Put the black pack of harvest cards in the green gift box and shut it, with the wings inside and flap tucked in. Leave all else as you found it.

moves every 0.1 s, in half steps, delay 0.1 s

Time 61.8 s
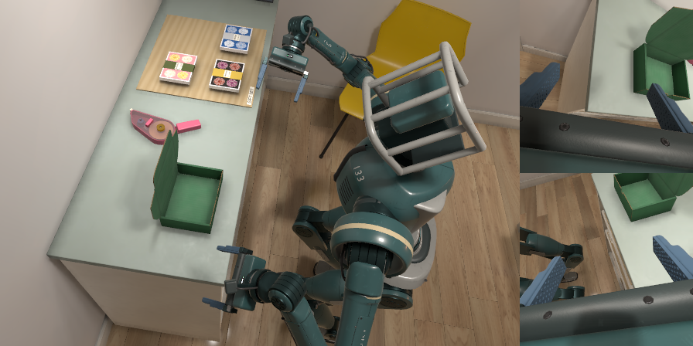C557 R533725469472555421404491528110e607741518 L494735332430562536522470593110e569755276

hold
B501499506
B503496520
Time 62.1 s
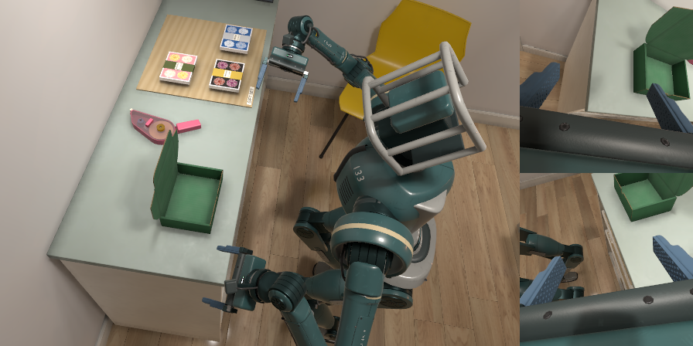C557 R533725469472555421404491528110e607741518 L494735332430562536521470593110e569755276

B505493538
B507490552
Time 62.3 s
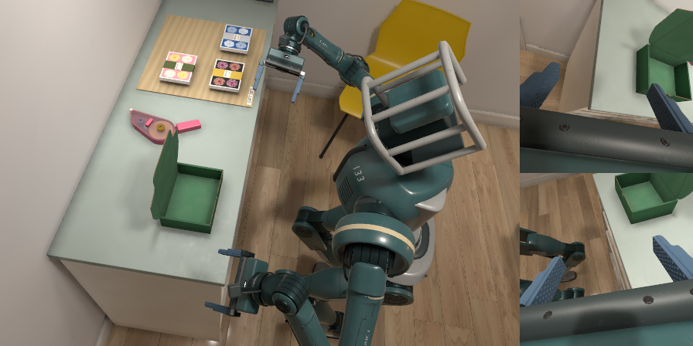C557 R530725467475555420403491524110e604741519 L496735328429562533518470594110e572755276

B508489558
B508489556
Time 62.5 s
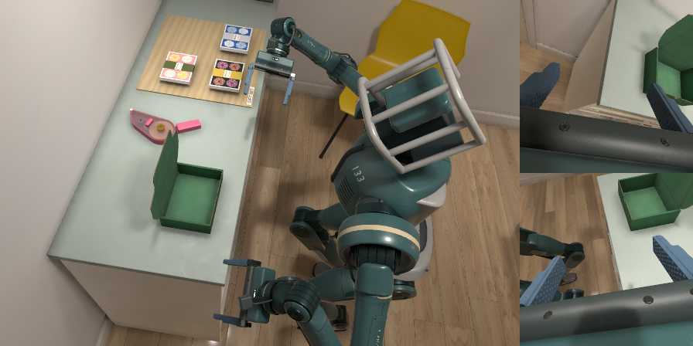C557 R523725462482555418402491516110e593741520 L500735321426562527510470595110e580755275

B507491548
B505493533
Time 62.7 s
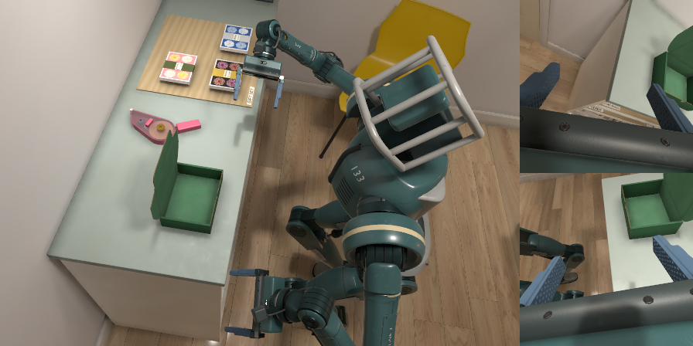C557 R516725457489555417401491508110e581741521 L506735315424562521502470595110e589755276

B502497514
hold
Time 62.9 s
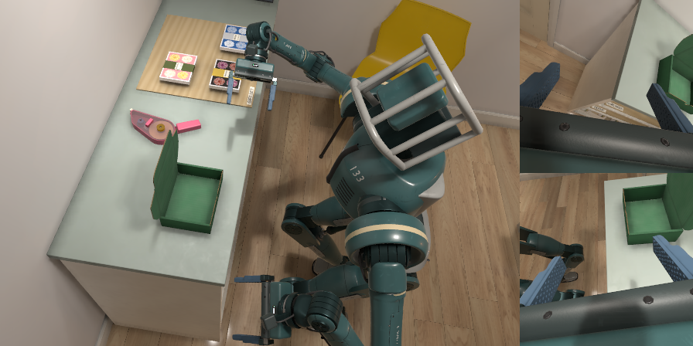C557 R512725455492555417400491503110e573741521 L508735312423562517498470595110e595755277

hold
hold
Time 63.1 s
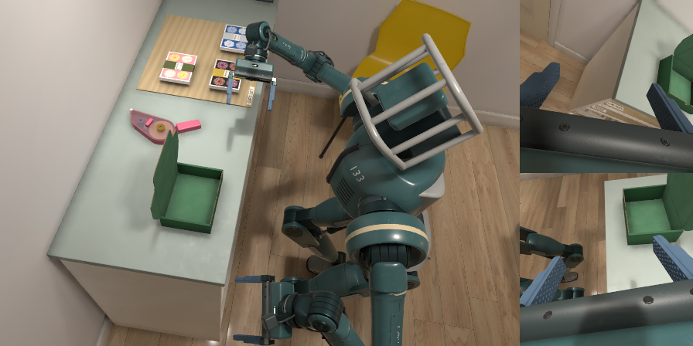C557 R513725455492555417400491504110e572741521 L508735312423562518498470595110e595755277

hold
hold
E491500
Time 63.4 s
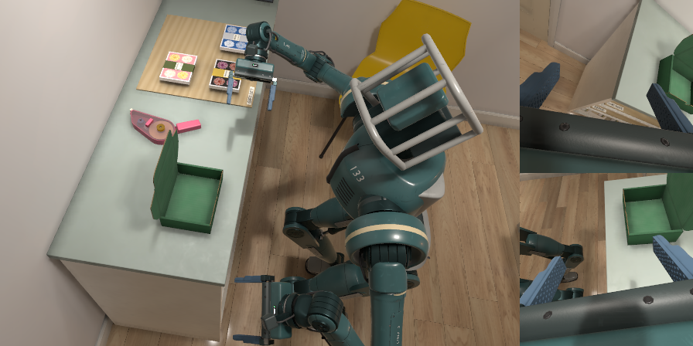C557 R513725455492555417400491504110e573741521 L508735312423562518498470595110e595755277

E468500
E439500
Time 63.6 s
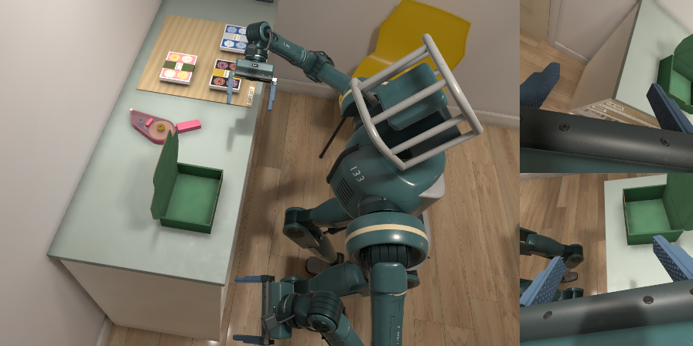C557 R513725455492555417400491504110e573741521 L508735312423562518498470595110e595755277

E418500
E418500
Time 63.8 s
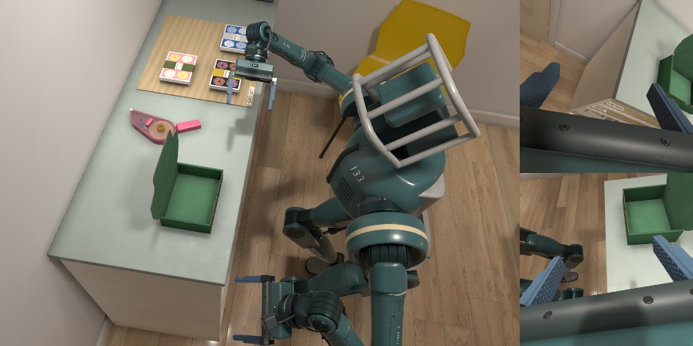C557 R513725455492555417400491504110e573741521 L508735312423562518498470595110e595755277

E439500
hold
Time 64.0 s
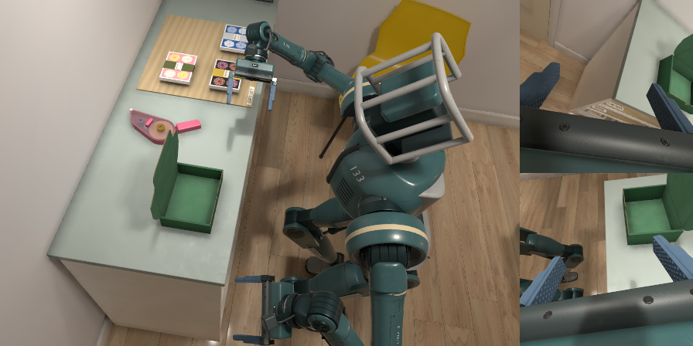C557 R513725455492555417400491504110e573741521 L508735312423562518498470595110e595755277

hold
hold
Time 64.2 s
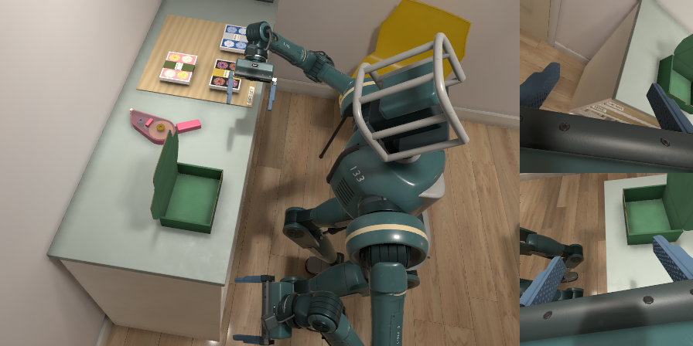C557 R513725455492555417400491504110e573741521 L508735312423562518498470595110e595755277

hold
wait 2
R497504513502500499500
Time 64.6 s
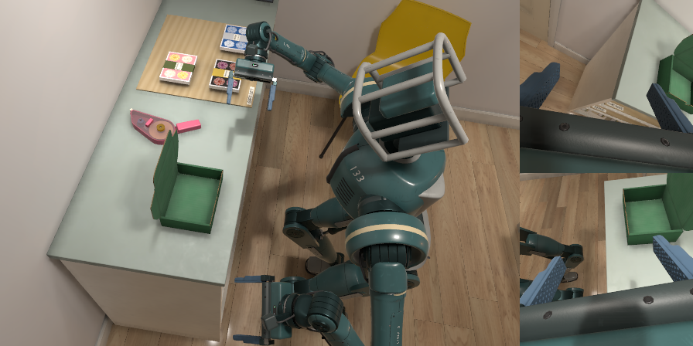C557 R513725455492555417400491504110e573741521 L508735312423562518498470595110e595755277

R493508529505500497500
R487516551509502494500
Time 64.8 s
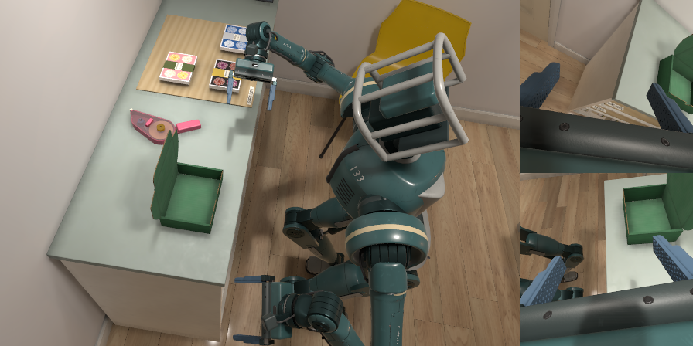C557 R513725456492555417400491504110e573741521 L508735312423562518498470595110e595755277

R481522569511504493500
R478526587515504494500
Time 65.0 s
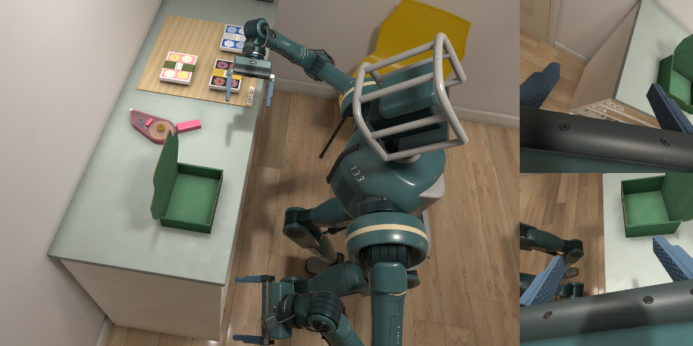C557 R511727461493558419400494504110e573740522 L508735312423562518498470595110e595755277

R476530595516502492500e501468512
R475532600518502489500e500458515
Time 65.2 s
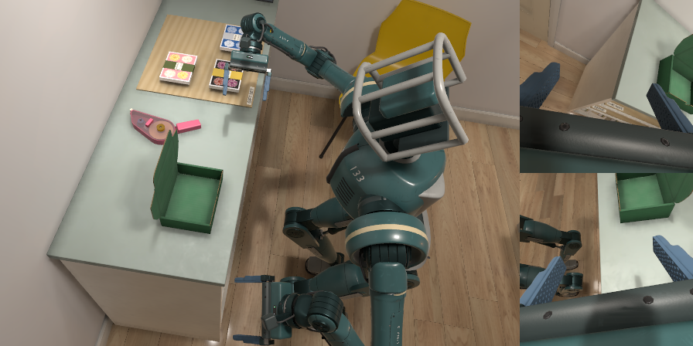C557 R509730470493562422400496505110e574738523 L508735312423562518498470595110e595755277

R475530600518504491500e497456513
R475530600518504491500e492452510
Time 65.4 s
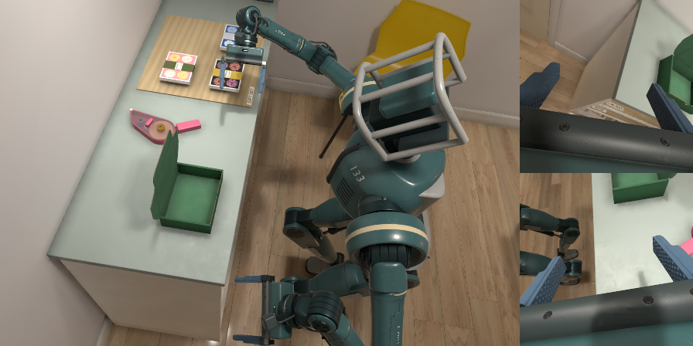C557 R506733481496567426400500506110e574733524 L508735312423562518498470595110e595755277

R473530600518504491500e485450506
R473530600518504491500e477454500
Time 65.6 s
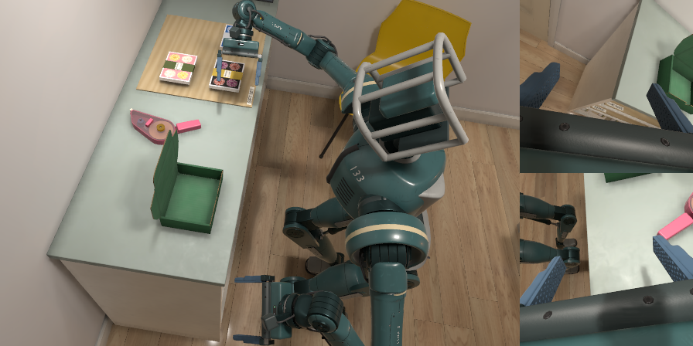C557 R503737492497572430400503507110e573728526 L508735312423562518498470595110e595754277

R473532600518504491500e465458493
R473532600518504491500e457460485
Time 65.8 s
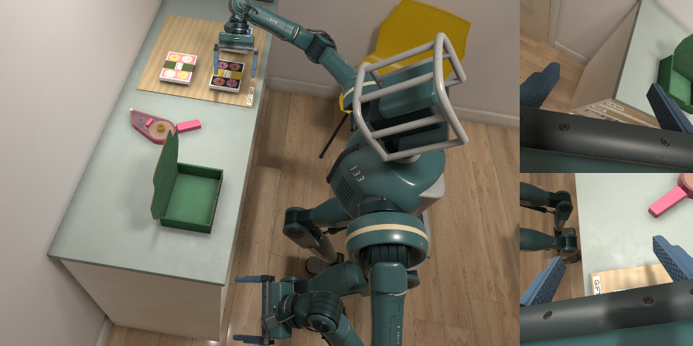C557 R501740503499576435401506509110e570723526 L508735312423562518498470595110e595755277

R474532598518504491500e446458477
R478536587517502493500
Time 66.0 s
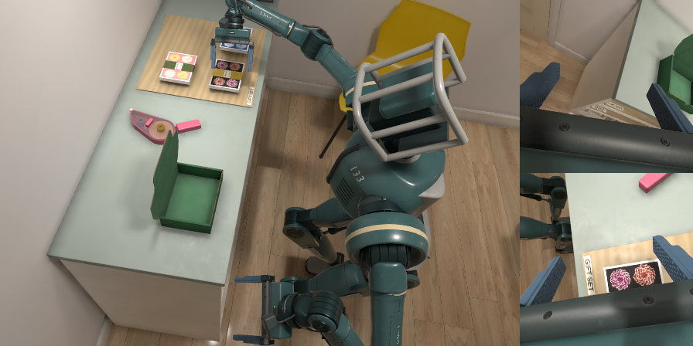C557 R498743515501580440401509510110e566719524 L508735312423562518498470595110e595755277

R481542569515502494500
R488548547511502495500
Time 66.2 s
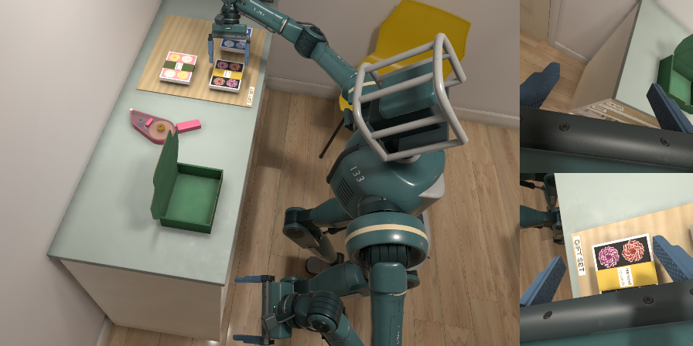C557 R496747525502583444401511512110e559715521 L508735312423562518498470595110e595755277

R490548525508500498500
R495540512
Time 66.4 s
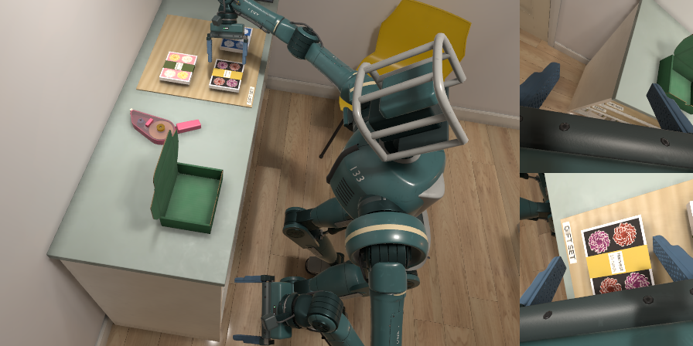C557 R495751529504584446402513513110e554714517 L508735312423562518498470595110e595755277

R497528503
R498514501
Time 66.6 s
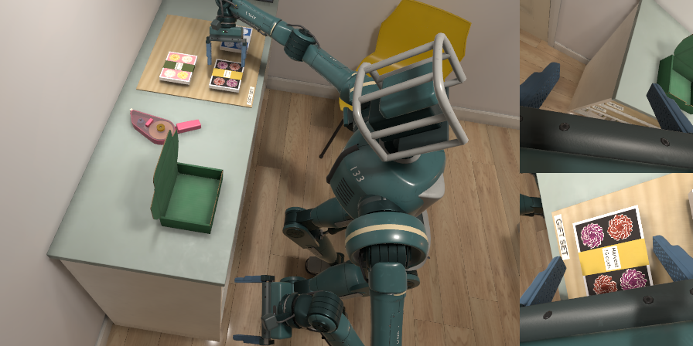C557 R494756531504585448402513513110e552714515 L508735312423562518498470595110e595755277

hold
hold
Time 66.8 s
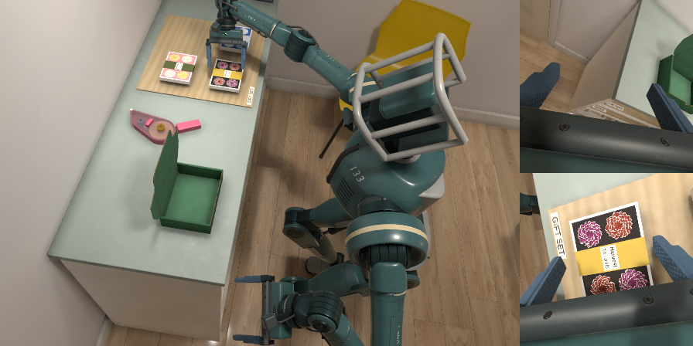C557 R494758531504586448402513513110e552715515 L508735312423562518498470595110e595755277

R501510504502502499500
R503522505501502498500
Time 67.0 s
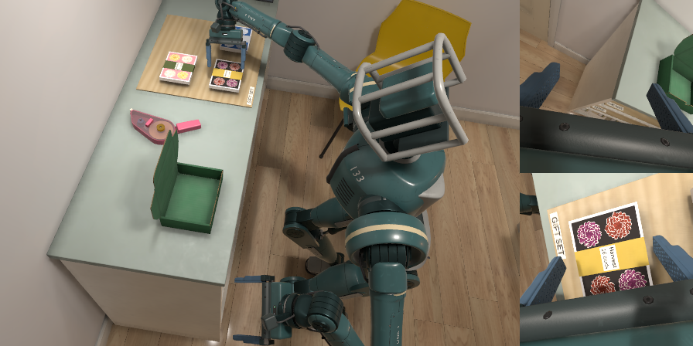C557 R494758531504586449402513513110e552715515 L508735312423562518498470595110e595755277

R503528503
R501528502
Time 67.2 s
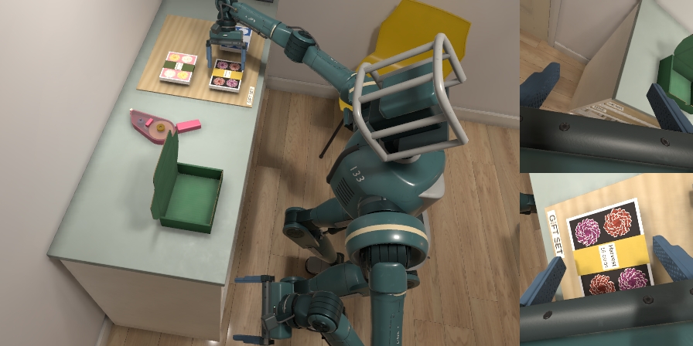C557 R494760532504586449402513514110e552716515 L508735312423562518498470595110e595755277

R500522500
R500516500
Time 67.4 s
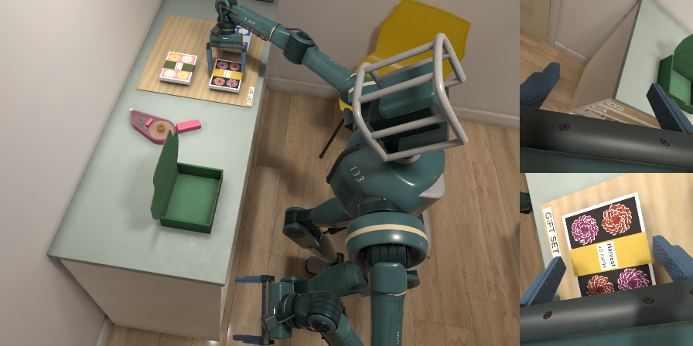C557 R494764532505586449402514514110e551717515 L508735312423562518498470595110e595755277

R504510501
R510506499501500502500
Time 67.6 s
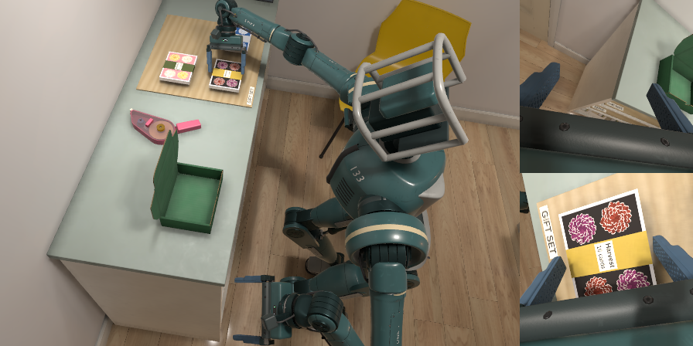C557 R494765532505586449402514514110e551718515 L508735312423562518498470595110e595755277

R510506499502500506500
R506508498500500508500
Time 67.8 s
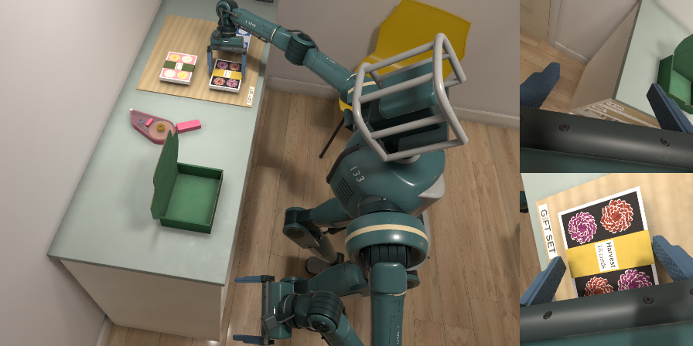C557 R495766532504586449402513514110e554719517 L508735312423562518498470595110e595755277

R502510499501500512500
R502510499501500512500
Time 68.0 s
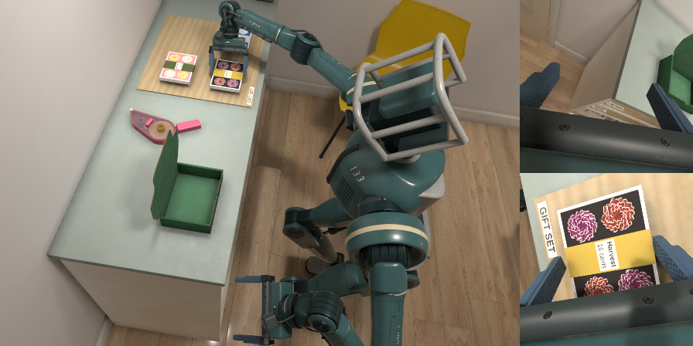C557 R496767532502586450401510514110e558721519 L508735312423562518498470595110e595755277

R502506501501500510500
R500504500500500508500
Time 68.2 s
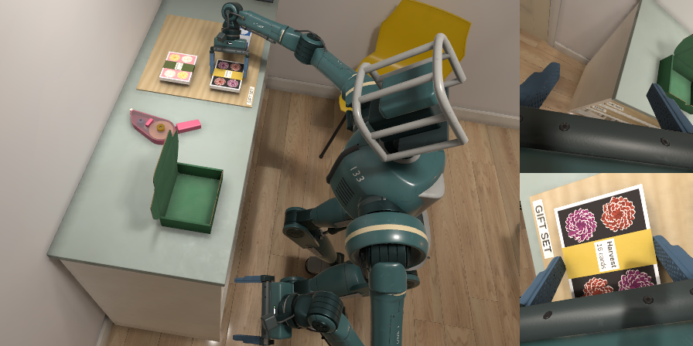C557 R496768532498587450401505514110e562722522 L508735312423562518498470595110e595755277

hold
hold
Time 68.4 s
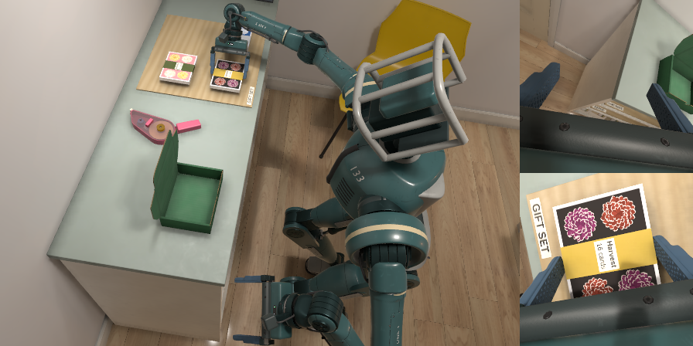C557 R496768532495587450401503514110e564723523 L508735312423562518498470595110e595755277

hold
R500500500500500500491
hold
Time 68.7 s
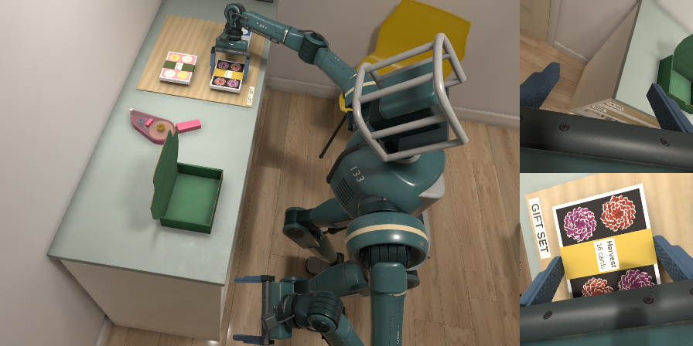C557 R496769532494587450401501514110e565723523 L508735312423562518498470595110e595755277

hold
hold
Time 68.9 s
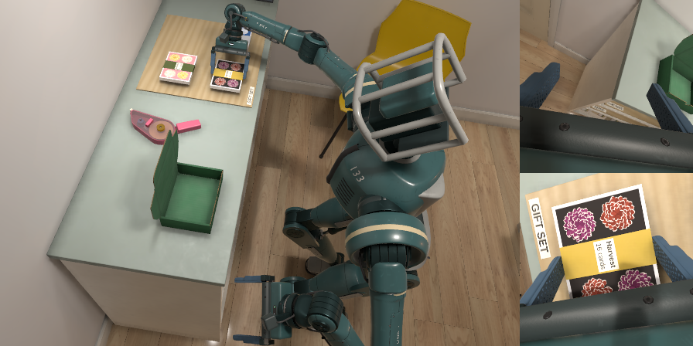C557 R496769532494587450401501514107e565723523 L508735312423562518498470595110e595755277

hold
R500500500500500500493
R500500500500500500504
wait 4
R500492500500500500490 L493502506502504499494
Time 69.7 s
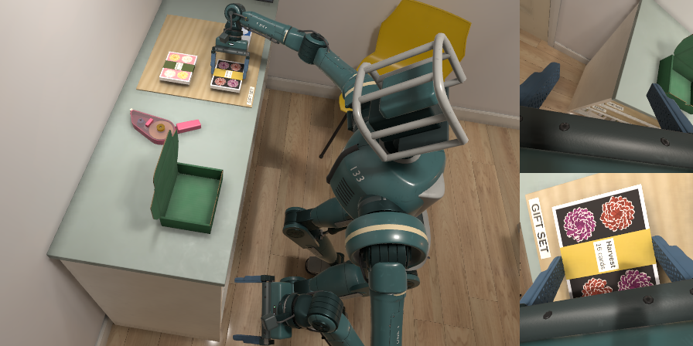C557 R496769532494587450401501514107e565723523 L508735312423562518498470595110e595755277

R499480498 L487506514503510497489
R499464490 L480510526507518494500
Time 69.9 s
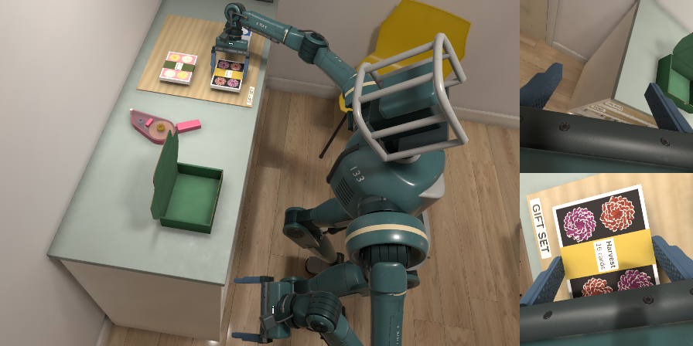C557 R496768532494587450401501514106e565723523 L507735313424562520500469595100e595754276

R499456480 L472512534511526493495
R495458458 L465514540511532493500
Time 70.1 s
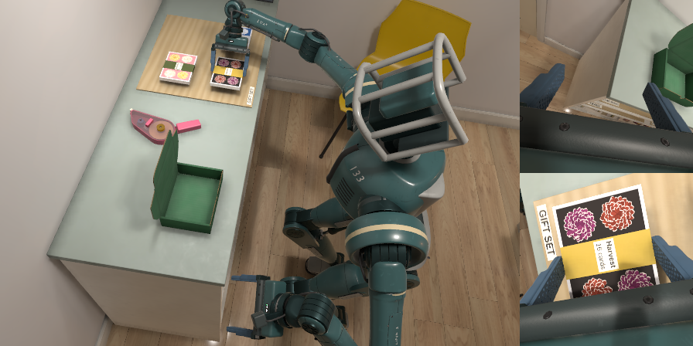C557 R496763531494587451401501514106e565722524 L505736316428563528507466594095e593753275

R493466434 L462512543511534493495
R489478412500500500500 L464510543511536495500
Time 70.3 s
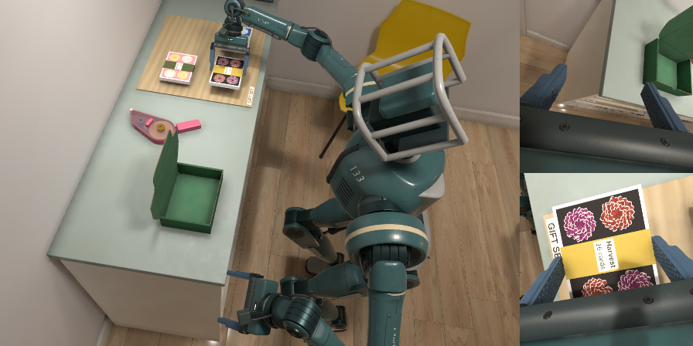C557 R495759525494587451401501514106e567721524 L501738321434564539517462591090e590750274

R488486400 L466506542510538497496
R488488393 L467504540508538500500
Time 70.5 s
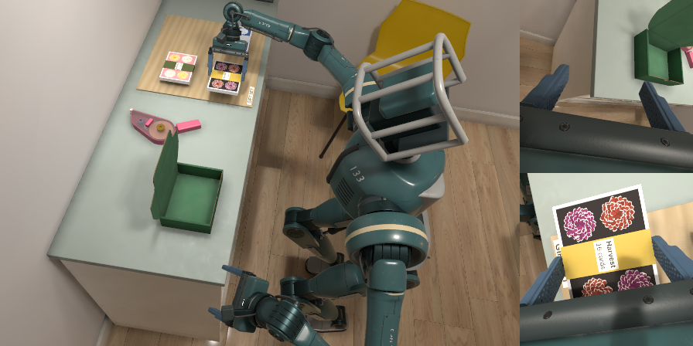C557 R494757515494587451401501514106e569721525 L497739326441563550529458586085e586747272

R488488393 L469502537507538502495
R486488394 L469498537505538503500
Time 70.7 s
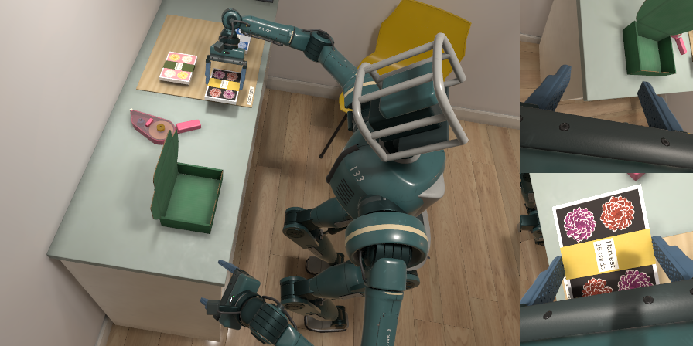C557 R493756503494587451401501514106e570722525 L493739330449562560541456580081e582742270

R486490394 L468496535503536503495e439490510
R488490393 L469496533503536505500e432512524
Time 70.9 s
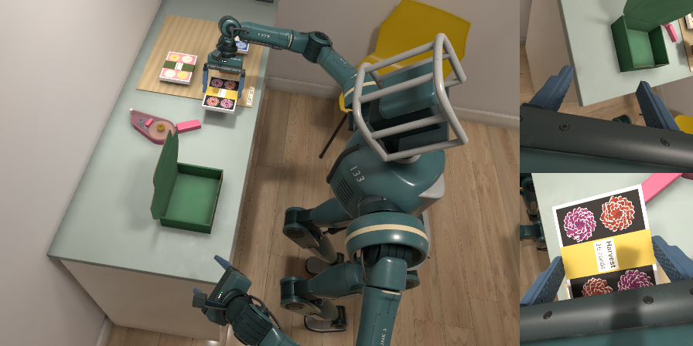C557 R491755492494587451401501514106e568723525 L489739334457560567552455573076e576738270

R488488393 L470496535504538507496
R486488394 L468492535502538508500
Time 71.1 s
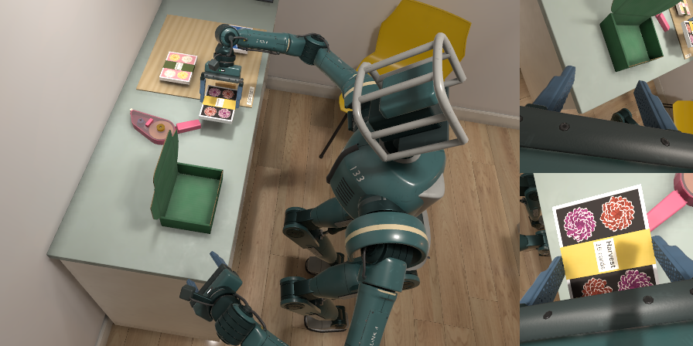C557 R490754480494587451401501514106e565724523 L486739338466558574563455564071e569740272

R486488394 L468490535500538508495
R487490396 L470488535499536511500
